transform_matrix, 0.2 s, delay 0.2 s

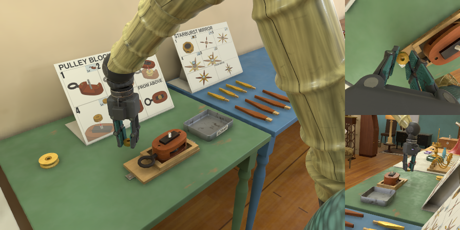R 659 -296 94, -1 0 -100, -98 -22 1, 28. Camera 255 269 569, 35 -79 -50, -92 -40 -1
matrix: 0.222 -0.975 -0.013 0.659 -0.975 -0.222 0.004 -0.296 -0.007 0.012 -1.000 0.094; gripper: 0.028

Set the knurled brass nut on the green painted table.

matrix: -0.352 -0.936 -0.002 0.719 -0.936 0.352 -0.006 -0.329 0.007 -0.001 -1.000 0.041; gripper: 0.001
